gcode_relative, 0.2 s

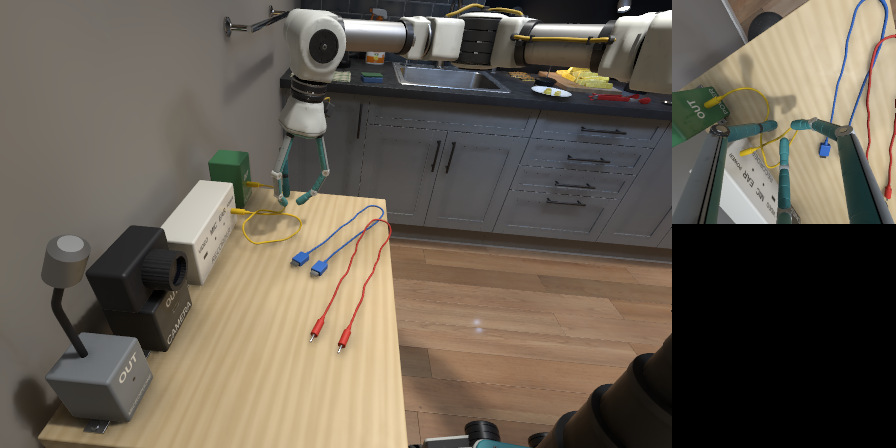R 641 -253 75, 15 3 -99, -61 79 -7, 23, tips 0 -18 200, 16 9 199, -15 9 200. Camera 481 338 445, 9 -81 -58, -99 -15 6

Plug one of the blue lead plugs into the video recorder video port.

G91 G1 X-26.6 Y29.3 Z-8.1 A-0.8 B2.8 C12.0 S23.4
